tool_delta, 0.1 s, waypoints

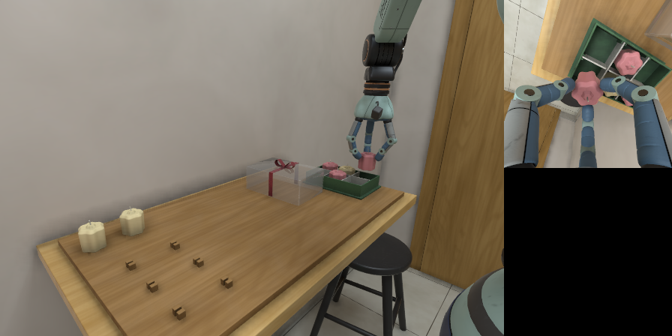R 303 200 751, -1 100 0, -68 -1 74, 40, tips 0 -28 147, 24 13 146, -25 14 146. Base. Camera 1086, 0 30 95, 100 0 0

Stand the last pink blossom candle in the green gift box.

R502500536500500503486t500506498i493495497m506495498 B500500500
